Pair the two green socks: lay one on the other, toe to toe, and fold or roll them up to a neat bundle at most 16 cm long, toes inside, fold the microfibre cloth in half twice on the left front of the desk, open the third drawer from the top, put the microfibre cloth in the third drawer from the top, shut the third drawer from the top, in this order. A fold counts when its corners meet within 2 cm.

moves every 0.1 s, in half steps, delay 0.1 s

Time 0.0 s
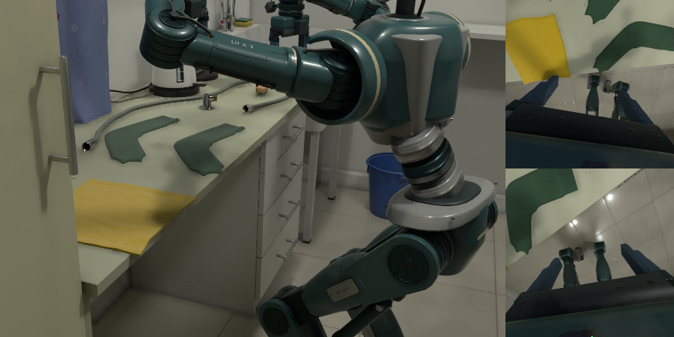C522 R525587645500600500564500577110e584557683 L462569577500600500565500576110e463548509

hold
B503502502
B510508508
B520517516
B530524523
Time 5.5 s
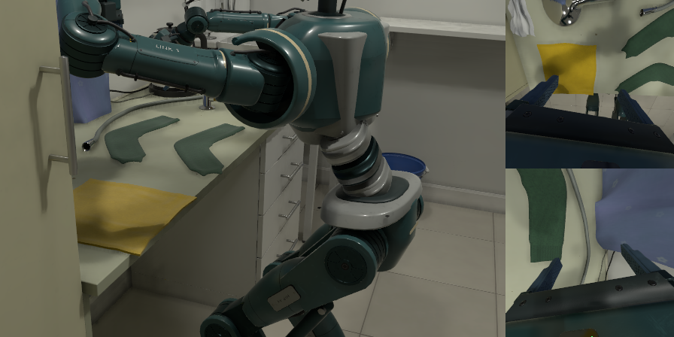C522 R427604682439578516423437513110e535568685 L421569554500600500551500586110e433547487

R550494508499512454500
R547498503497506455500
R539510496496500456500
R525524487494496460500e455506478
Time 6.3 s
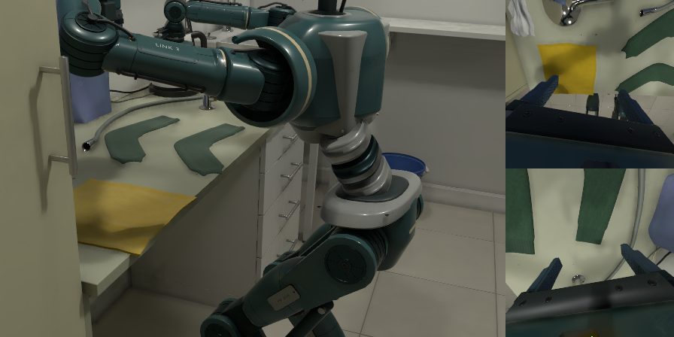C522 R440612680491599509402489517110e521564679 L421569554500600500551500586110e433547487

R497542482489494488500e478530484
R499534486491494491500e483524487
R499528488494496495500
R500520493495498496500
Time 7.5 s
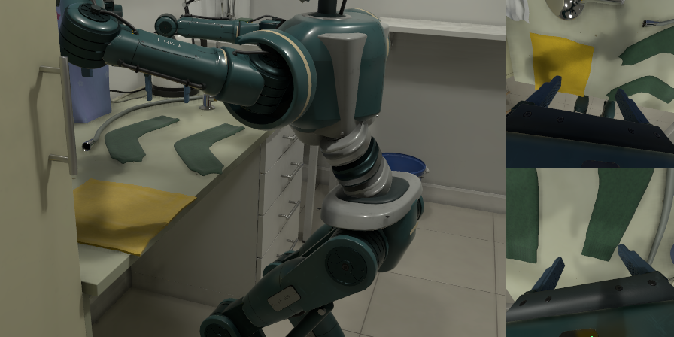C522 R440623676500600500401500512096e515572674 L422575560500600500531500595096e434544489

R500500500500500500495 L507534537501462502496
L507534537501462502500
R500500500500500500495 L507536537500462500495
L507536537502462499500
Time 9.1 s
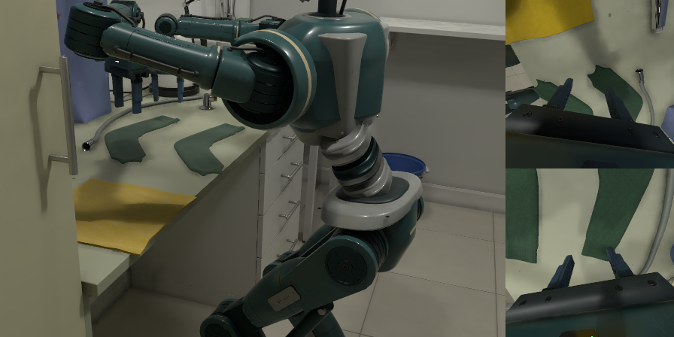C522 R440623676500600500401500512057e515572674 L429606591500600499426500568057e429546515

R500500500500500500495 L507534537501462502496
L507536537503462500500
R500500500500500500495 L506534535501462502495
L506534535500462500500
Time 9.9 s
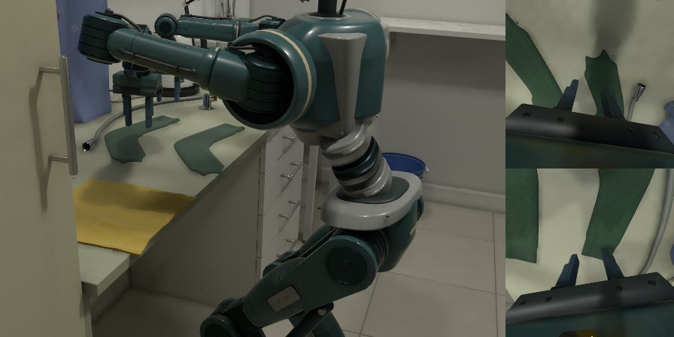C522 R440623676500600500401500511042e515572674 L432621607499600499402500518042e430552531

hold
hold
hold
R502536499 L500536503
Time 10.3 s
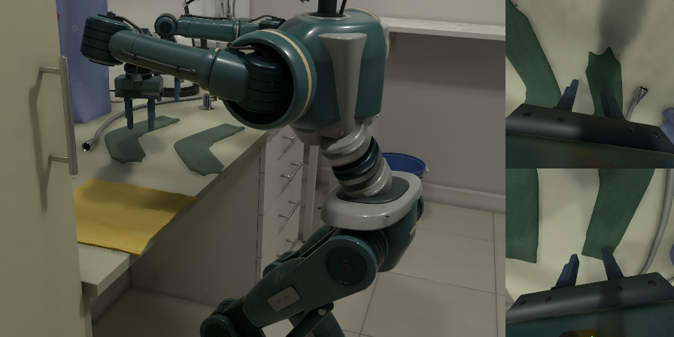C522 R440623675500600500401500511042e515572674 L432622609500600500401500511042e430554534

R503572498500502500500 L500570503498502501500
R504584499 L500584503e501534514
R502570499 L500570503501502502500
R502554499 L501552502
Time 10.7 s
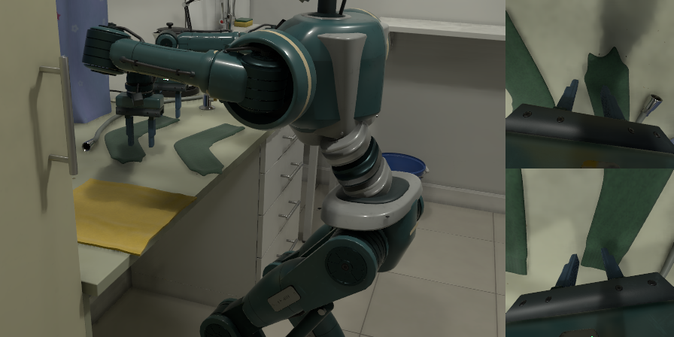C522 R441636675500600500401500512042e515578674 L432636609500600499401500512042e430559536

R500538500 L500536500
R503526500 L500520500
R500526500499500496486 L499520498499500498486
R494524502 L492520499
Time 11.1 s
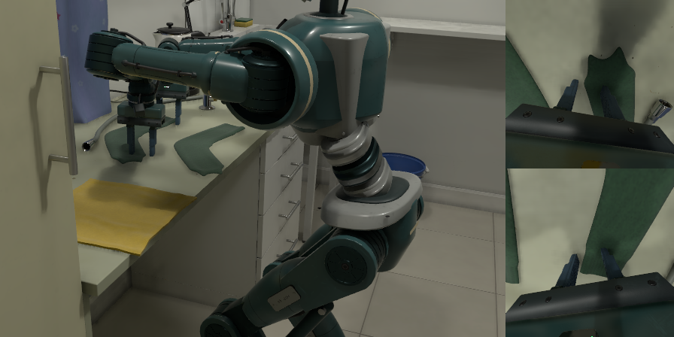C522 R440640675498600501401498512041e515581673 L432640610498600501401498512042e430562537

R488524501498500494476 L486520501496500495475
R487524502 L483520500
R487524502501500494490 L484520499498500494490
R493524500501500494493 L490520500499502496493
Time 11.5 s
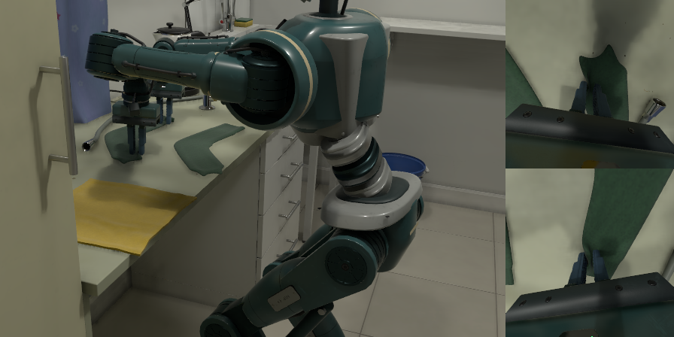C522 R436640675498600501401498512009e511580670 L429640610499600501401499512010e430563538

R498524501499500496495 L494520499498500497495
hold
hold
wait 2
R503526500499500496490
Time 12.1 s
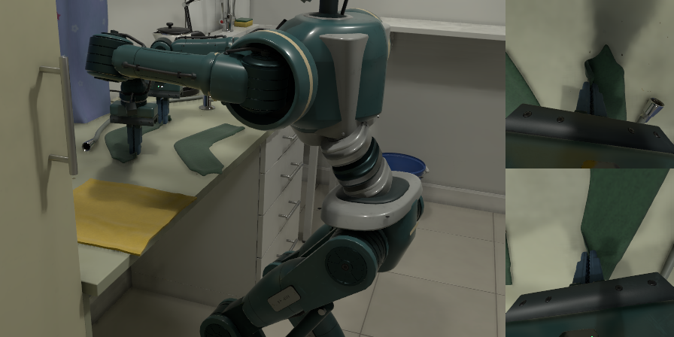C522 R436640676499600500401498512003e511580670 L428640610499600500401499512003e431563538

hold
hold
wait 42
R503494500 L500490497
R503462500e505474506 L500460497
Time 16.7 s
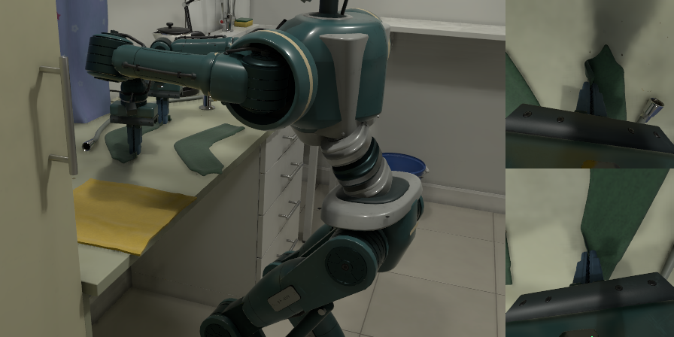C522 R436640676499600500401499512003e510580669 L428640610499600500401499512003e431563538

R501432502e503462508 L500432500
R502418499e499458506 L503420500
R500422500 L500424500
R500422500 L500424500
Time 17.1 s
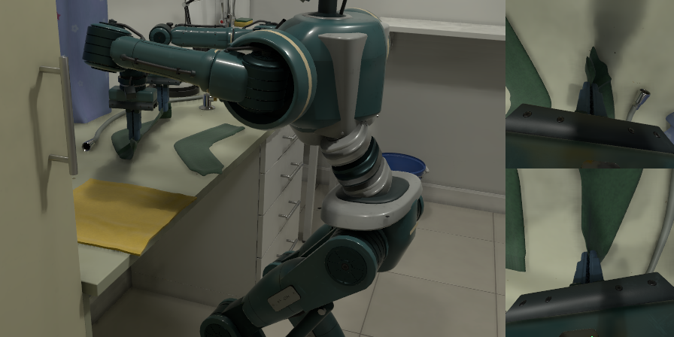C522 R436628676500600500401500512003e511574671 L428628610500600500401500512003e431557536

R502418499 L502420499
R506420495501500502500 L508420497501500502500
R522432486501500504500 L523432488501500504500
R542448477500498507500 L544446478500500507500
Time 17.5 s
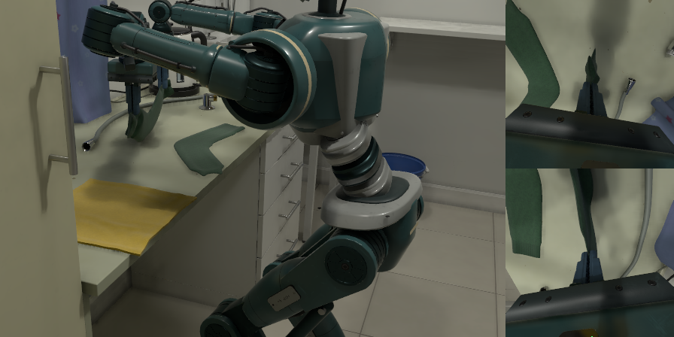C522 R437611675500600500401500512003e511566671 L428611610499600500401499512003e432548534

R557470469500498510500e565496547 L558470468501498512500
R565490463501498512500 L568490464502498513500
R568502458501498512500 L571500461501498512500e506470478
R565506461498498511500 L566502465501498512500
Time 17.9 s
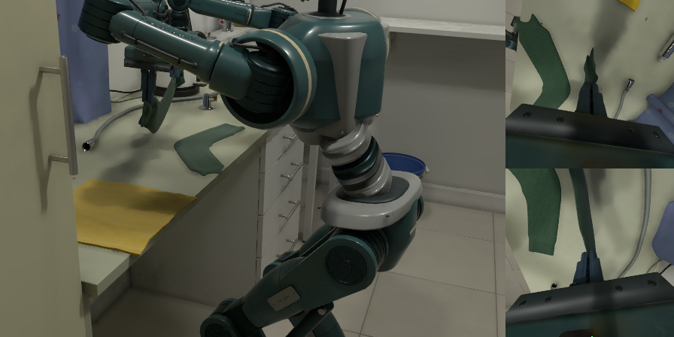C522 R447603669492600502401492511003e523565680 L440603603491600501401491511003e432541528

R541506475497500507500 L542504477
R515504489
hold
R500502500
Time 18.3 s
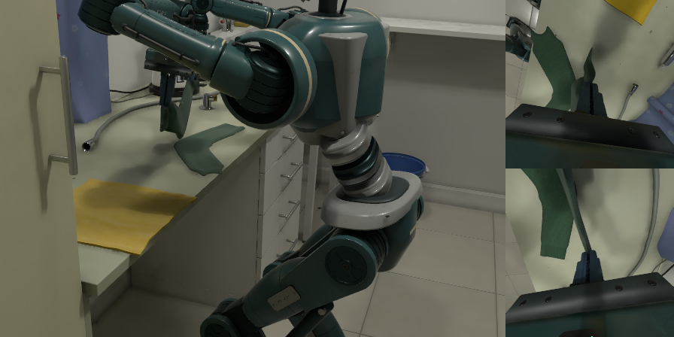C522 R456603664486599502402486511003e533567685 L449604598486599502402486510003e433537526

hold
L500500500
L500500500
L501500502
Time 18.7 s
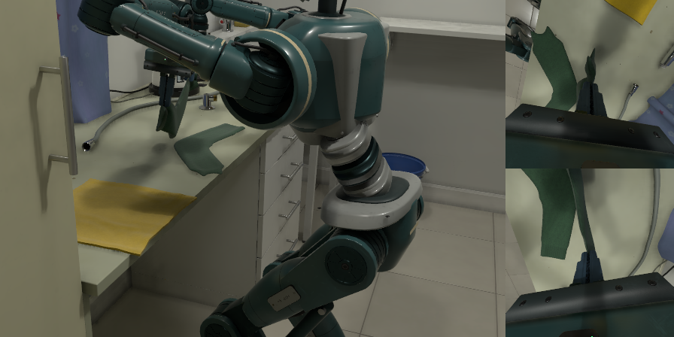C522 R456603664486599501402486511003e533567685 L449604598486599502402486511003e433537526

hold
hold
hold
hold
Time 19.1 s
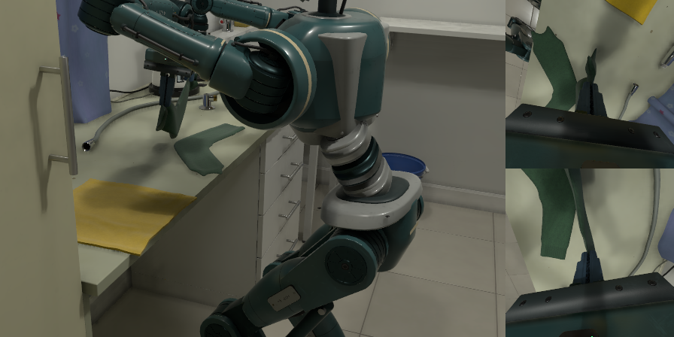C522 R456603664486599501402486511003e533567685 L449604598486599502402486511003e433537526

hold
hold
hold
hold
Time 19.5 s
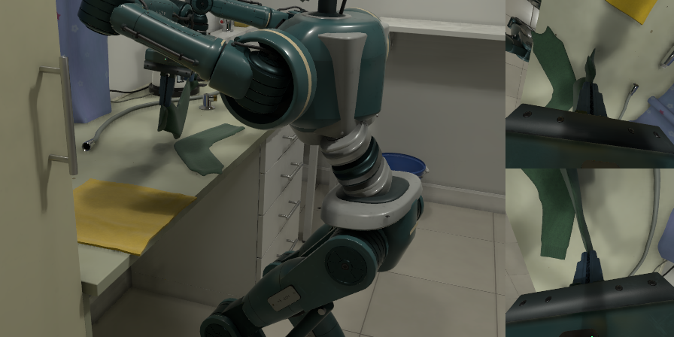C522 R456603664486599501402486511003e533567685 L449604598486599502401486511003e433537526

hold
hold
hold
hold
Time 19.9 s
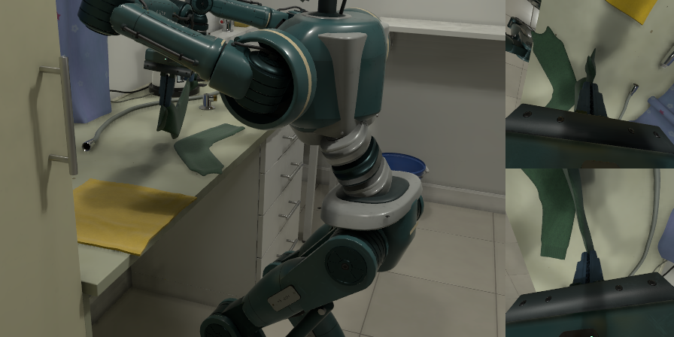C522 R456603664486599501402486511003e533567685 L449604598486599502402486511003e433537526

R505530496502498506500 L508528494500500507500
R513558491501498512500 L517556490501498512500
R530566491501498514500 L535566490501498514500
R544556493502500516500 L544556493502500516500
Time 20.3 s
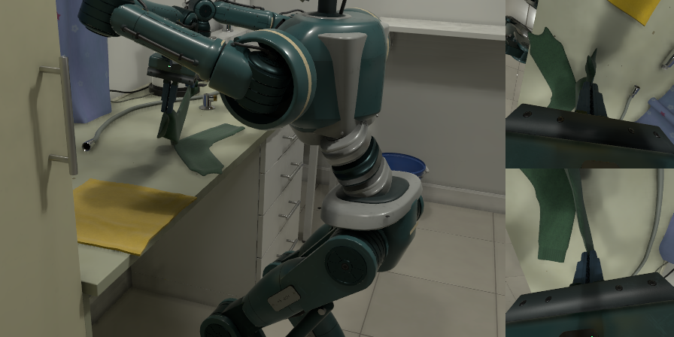C522 R458609663483598502402483510003e536570686 L451609597482598502402482510003e433539528

R553550494502500516500 L553550494502500516500
R553546494500500517500 L553546494502500516500
R553542494499500516500 L553542494502500516500
R548538495501500514500 L549538497502500516500e527502565
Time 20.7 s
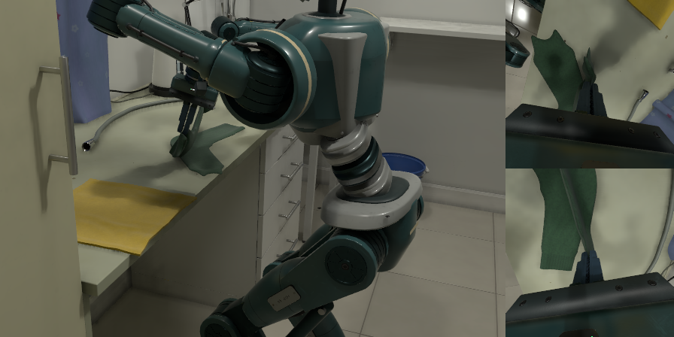C522 R468621661471596503405471509003e552576689 L461621596471596503405471509003e435540538

R546536496501500514500 L545534497501500514500
R544536496501500514500 L542532497501500514500
R542534497501500514500 L541532495502500513500
R542532497502500513500 L541532495502500513500
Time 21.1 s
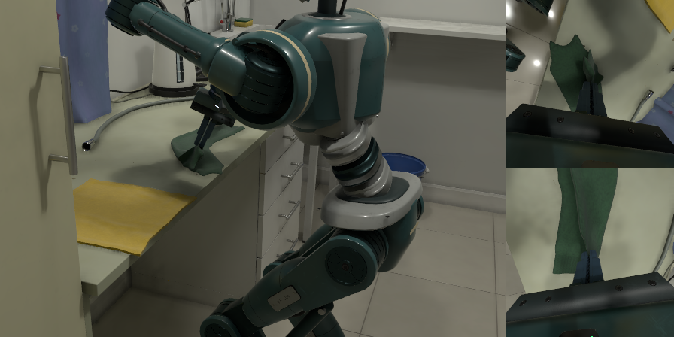C522 R478628660460592504409460509003e567578689 L471628595460592504409460509003e441542551

R542532497502500513500 L542532497501500514500
R539530496502500513531 L540530498501500514531
R525518497 L523518498
R509506499500500503500 L507506500
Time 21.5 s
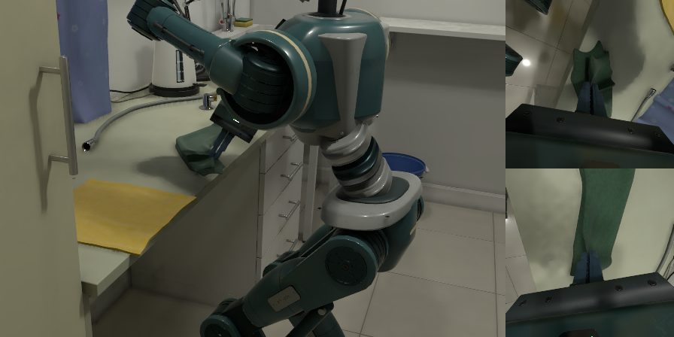C522 R487635659452587506413451508007e580577687 L480635594451587505413451509004e449546564

hold
hold
hold
hold
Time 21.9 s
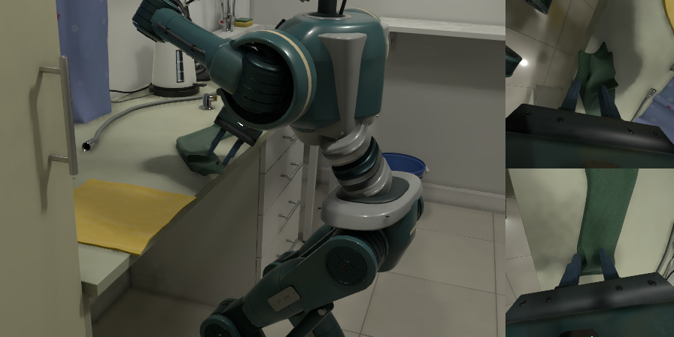C522 R488636659450587506414450509034e582576687 L481636594450587505414450508034e450547566

hold
R504482499498500484500 L506482498499500486500
R510462497498500470500 L509462499496502471500
R509454489500498466500e445492512 L499452496494508467500
R508460480502496469500e437494511 L487454492493516470500
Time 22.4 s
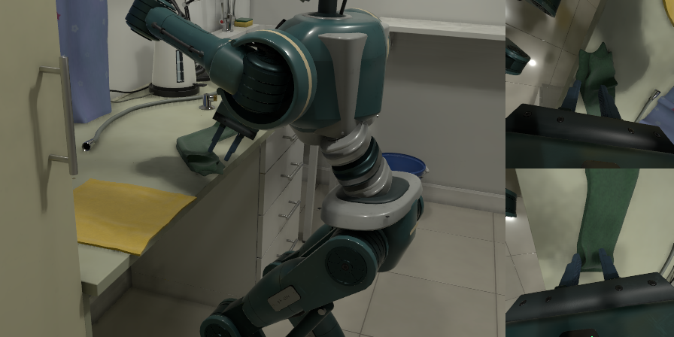C522 R489632659460591505409460509034e578576688 L482632594459591504409459509034e446545560

R502472469506494478500e437500508 L469462491493524480500
R495488459511494487503e434508503 L452472488491532491500
R491496457513494493500e434508501 L446480487493536500500
R488498457512494496500 L443482486492536503500
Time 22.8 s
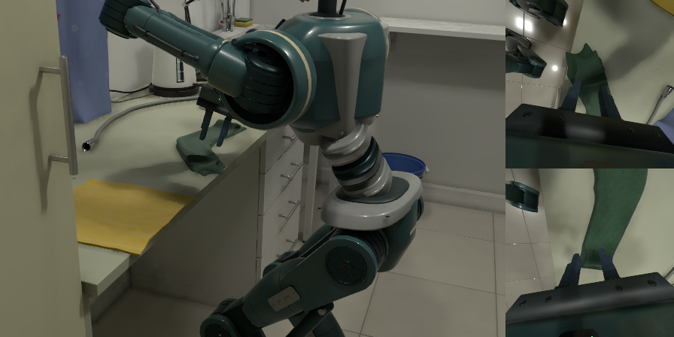C522 R489626653475597507403475505037e565576689 L476624592474596504407474527034e437542544

R490498455512494496500 L443482486492536503500
R490498455513492498500 L442480488491536501500
R490498455513492498500 L443482486493536500500
R488498457512494496500 L443482486494536502500
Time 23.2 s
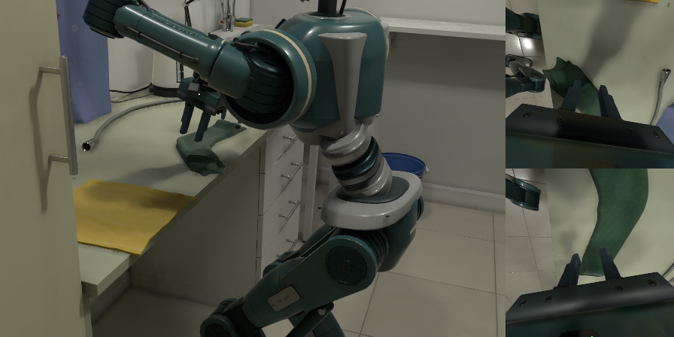C522 R487626642477596516403477497037e548578688 L462619589474596506420475555034e433540528

R487498455512494496500 L443482486492538503500
R488498457510494497500 L445480488492536503500
R490498455510492497500e430490474 L445480488493536500500
R490498455512492496503e425474470 L443482486493536500500
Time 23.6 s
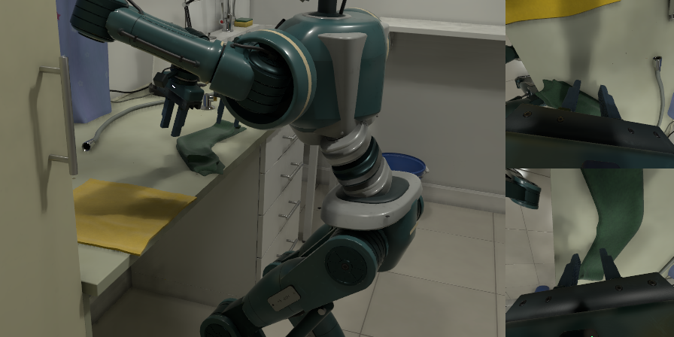C522 R484625634478595522402480491037e536579685 L452616587474596509436476573034e431540518

R490498455512494496500e425466468 L443482486491536501500
R491498457512494496500e428464461 L443482486491536501500
R490498458512494496500e431464459 L443480486493538500500
R488498457512492496500e434460456 L443482486494538502500
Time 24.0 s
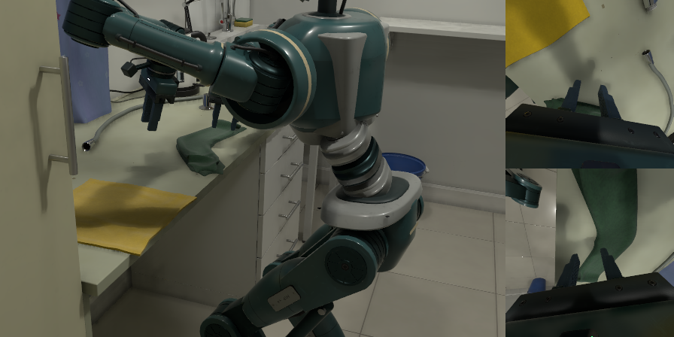C522 R482625624480593530403484485040e520573678 L440612584476597510457481588034e431540508

R487498455510492497500e435460451 L443482486494536502500
R488496457512494499500e442458443 L445480488491536501500
R490498455510494497500e445458441 L445482488491536501500
R490498455512494496503e448458434 L443482486493536500500
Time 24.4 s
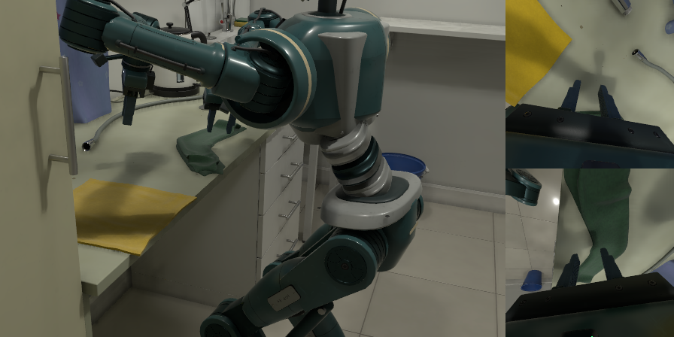C522 R480624615480591537403487478040e506565667 L427608581478597511483485597034e432542501

R488496457512494496500e453458431 L445480485493536500500
R488498457512492496500e459460433 L445484485491538501500
R488498457510492497500e465460431 L443482486491538501500
R490498455510494497500e469464426 L445482485493536500500
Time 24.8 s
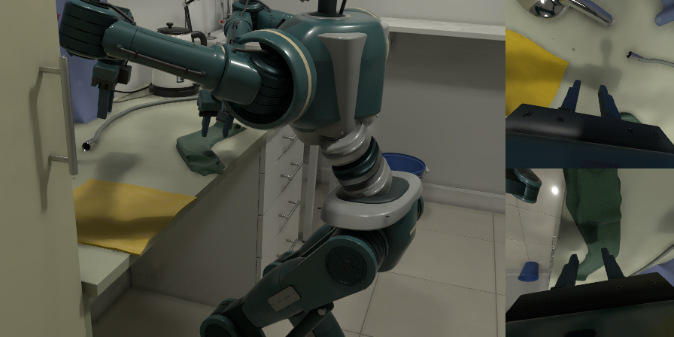C522 R477624605480588544404492472043e496556653 L415604578481598511510491599034e432543497

R490496455512494496500e473474431 L443480486493536500500
R488496457512494496500 L443482486491536501500
R488498457510494497500 L445482488491536501500
R490498458510494497500 L449482487493534500500
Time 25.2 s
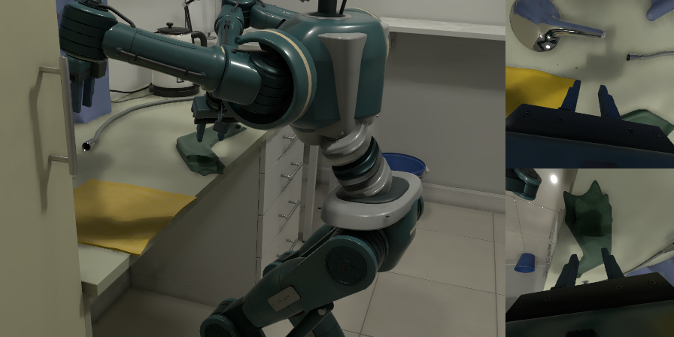C522 R475623596480584550405497468043e490550638 L403600576484598510536496593034e432544497

R493498473506494498500 L469490491496522501500
L489496498
R500500500
hold
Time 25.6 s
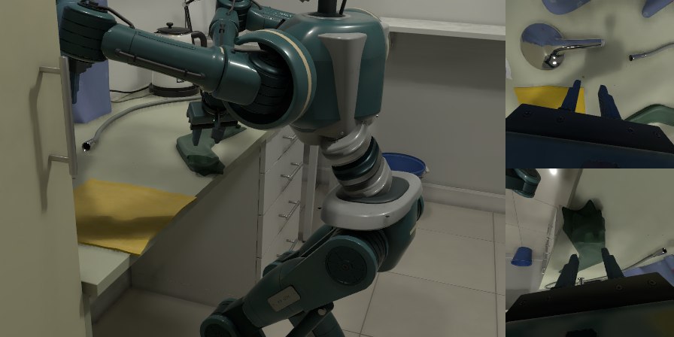C522 R473623590480582554407500464043e487551630 L396598574485598509550499586034e431544498

R500508497
R503544490
R506580484
R505578487
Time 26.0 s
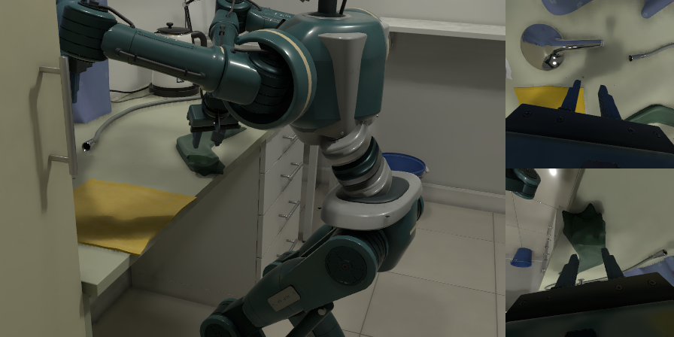C522 R474627589480582554407500464043e487553629 L396597574485598509550500586034e431544498

R504554492
R502528496 L500500500
hold
R502514499499500498490
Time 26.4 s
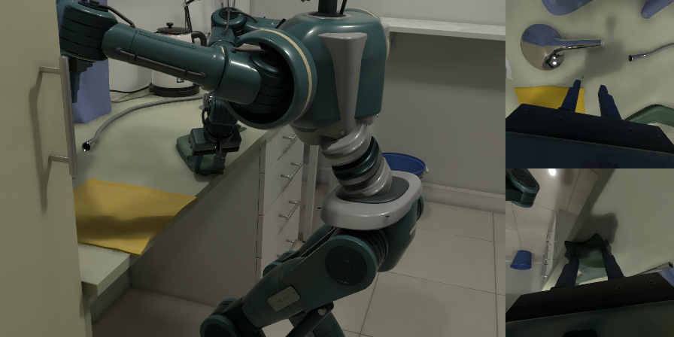C522 R474638587479581554406500465043e485560625 L396597574485598509550500586034e431544498

R502514499497500500490
R502514499496500498490
hold
R502514499496500498490
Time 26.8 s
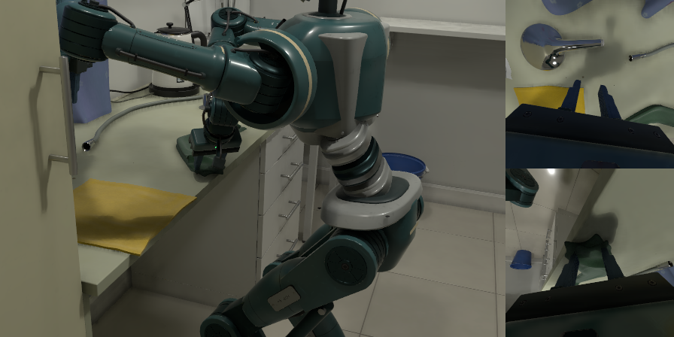C522 R474638587479581555406500465040e485560624 L396597574485598509550500586034e431544498

hold
R501514502498498497497
hold
R501514502497500500490
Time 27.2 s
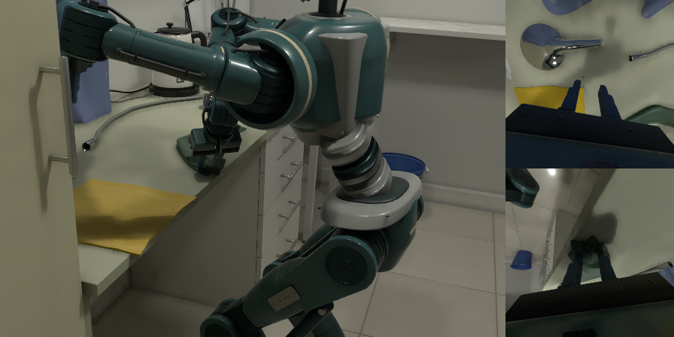C522 R475638587479581555407500464028e485560624 L396597574485598509550500586034e431544498

R501514502497500500490
R501514502498500497495
R501514502498500497500
hold
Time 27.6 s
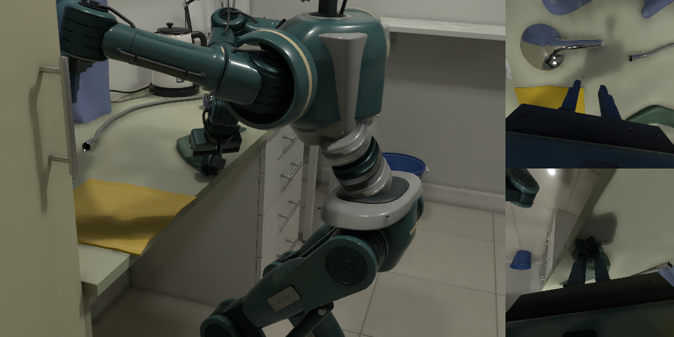C522 R475638587479581555406500465015e485560624 L396597574485598509550500586034e431544498

hold
R501514502497500500492
R501514502496500498492
R501514502498500497500
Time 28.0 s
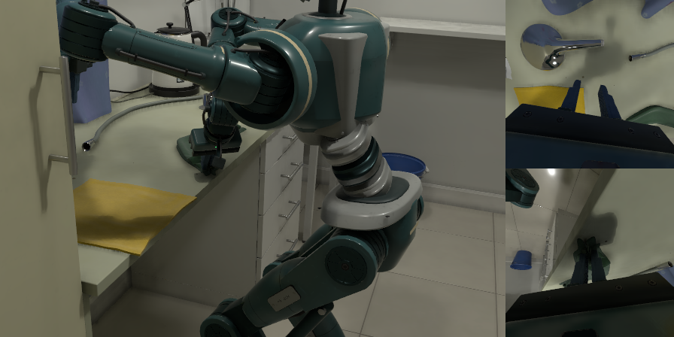C522 R475638587479581555406499465008e485560624 L396597574485598509550500586034e431544498

hold
hold
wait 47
R497486510488500494500
R496458518479500491500
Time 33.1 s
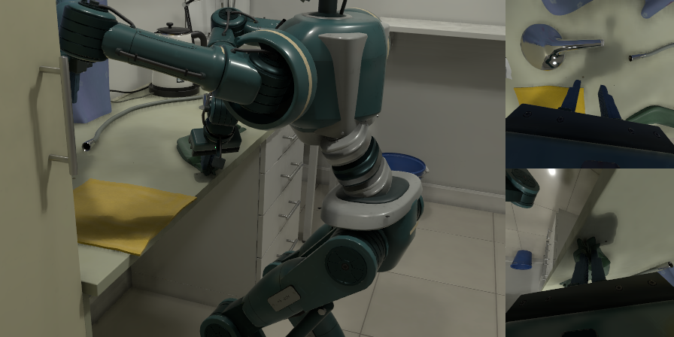C522 R475638587479581555406500465007e485560624 L396597574485598509550500586034e431544498

R491436526473500490500
R491432526472500488500
R489434530469500488500
R488438535467502489500
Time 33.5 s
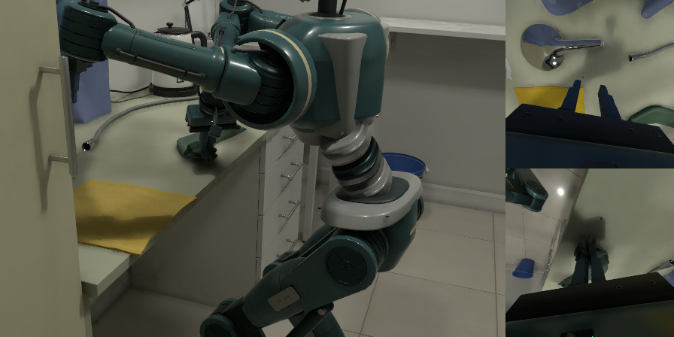C522 R473626591485591539406500465007e490554641 L396597574485598509550500586034e431544498

R490450541467508489500
R494462543469512491500
R499474543470518492500e557504572
R503482542471520494500e559510568
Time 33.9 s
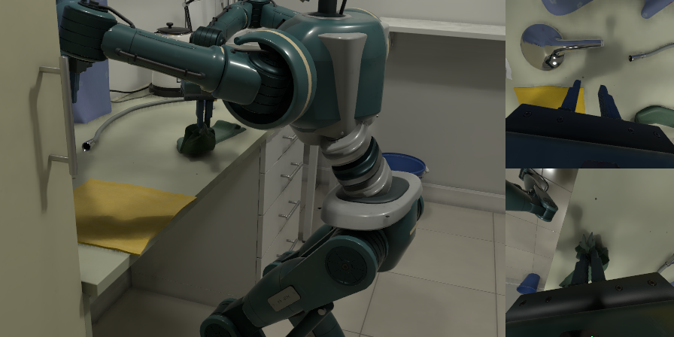C522 R471615600494598517405499469007e501553660 L396597574485598509550500586034e431544498

R506488543472522495500
R506494543472524495500
R503498542472524495500
R502500540473524497500
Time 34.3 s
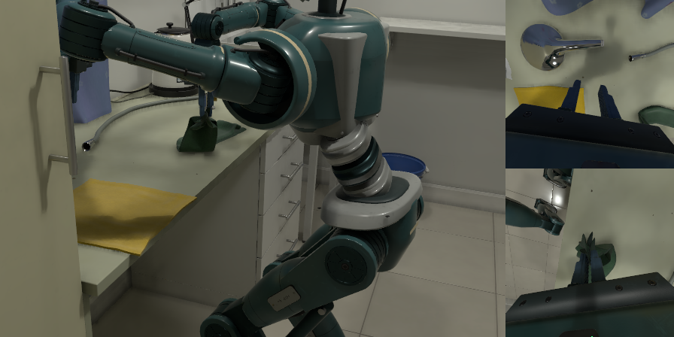C522 R472612610499600494401498487007e518558676 L396597574485598509550500586034e431544498

R502506540472524498500
R499508540473524500500
R498514541471522501500
R495518541472522503500
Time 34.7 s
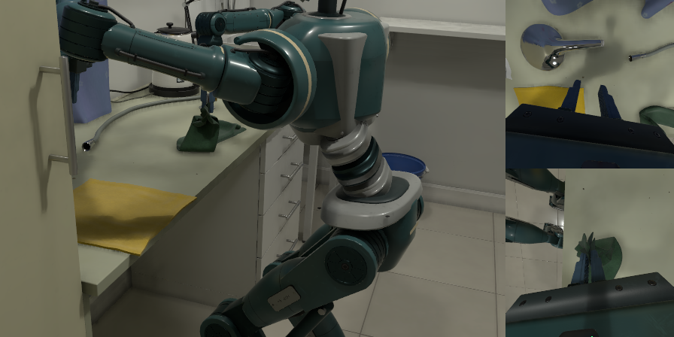C522 R472613618497597476400498503007e528563682 L396597574485598509550500586034e431544498

R494522539471522504500
R492524537471522504500
R492526537470522507500
R492528537470520507500
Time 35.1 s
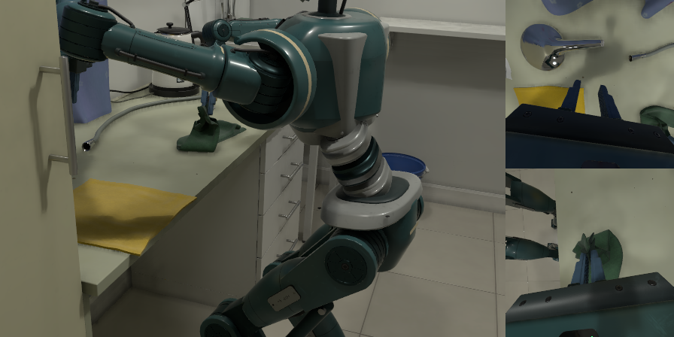C522 R471617626489590457402498520007e542571687 L396597574485598509550500586034e431544498

R495532541470520507500
R496536542470518507500
R499542540471514508500
R502544538474510509500e539524499
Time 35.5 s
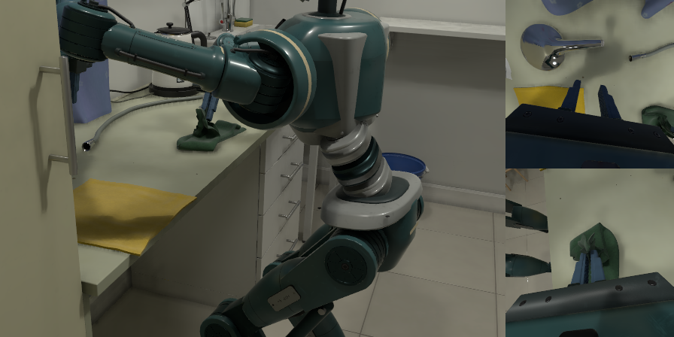C522 R470624635478578441406499534007e554578689 L396597574485598509550500586034e431544498

R506544533479506508500
R509540526482504506540
R506526515490502503540
R502510506498500501540
